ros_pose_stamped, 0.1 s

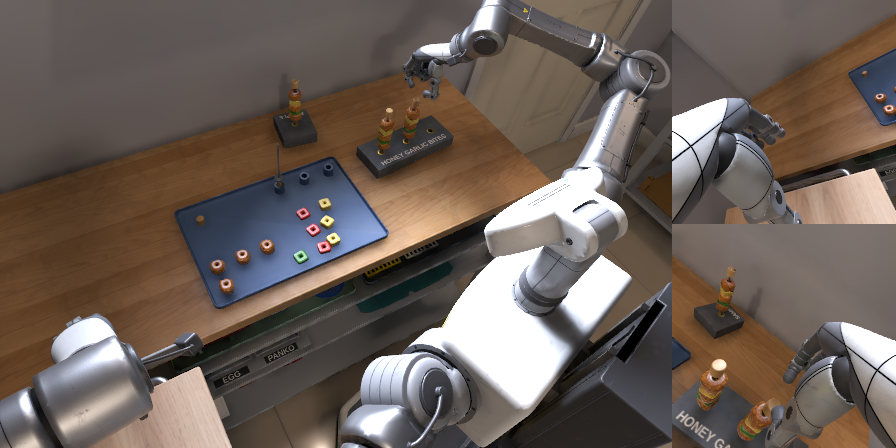R 566 -368 206, 1 12 -99, 100 -6 0, 16, tips 16 28 122, 18 74 124, 6 47 79, -11 43 70. L 359 504 325, 0 0 -100, -100 0 0, 104, tips 9 10 133, 25 -112 135, 6 -113 135, -11 -113 131. Camera 33 485 967, 39 -45 -80, -69 -72 6
right_pose: {position: {x: 0.5655, y: -0.3681, z: 0.2057}, orientation: {x: -0.725, y: -0.686, z: -0.045, w: 0.042}}
right_gripper: {position: 0.0161}
right_thumb: {thumb_x: 0.0160, thumb_y: 0.0279, thumb_z: 0.1221}
right_index: {index_x: 0.0177, index_y: 0.0738, index_z: 0.1236}
right_middle: {middle_x: 0.0064, middle_y: 0.0466, middle_z: 0.0787}
right_ring: {ring_x: -0.0107, ring_y: 0.0430, ring_z: 0.0700}
left_pose: {position: {x: 0.3590, y: 0.5038, z: 0.3246}, orientation: {x: 0.707, y: -0.707, z: 0.000, w: 0.001}}
left_gripper: {position: 0.1037}
left_thumb: {thumb_x: 0.0088, thumb_y: 0.0100, thumb_z: 0.1331}
left_index: {index_x: 0.0249, index_y: -0.1125, index_z: 0.1348}
left_middle: {middle_x: 0.0065, middle_y: -0.1126, middle_z: 0.1353}
left_ring: {ring_x: -0.0113, ring_y: -0.1133, ring_z: 0.1313}

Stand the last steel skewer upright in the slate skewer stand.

right_pose: {position: {x: 0.5747, y: -0.3410, z: 0.2169}, orientation: {x: -0.731, y: -0.679, z: -0.054, w: 0.045}}
right_gripper: {position: 0.0185}
right_thumb: {thumb_x: 0.0159, thumb_y: 0.0258, thumb_z: 0.1223}
right_index: {index_x: 0.0174, index_y: 0.0743, index_z: 0.1239}
right_middle: {middle_x: 0.0062, middle_y: 0.0472, middle_z: 0.0804}
right_ring: {ring_x: -0.0107, ring_y: 0.0437, ring_z: 0.0713}
left_pose: {position: {x: 0.3594, y: 0.5040, z: 0.3242}, orientation: {x: 0.707, y: -0.707, z: -0.001, w: 0.001}}
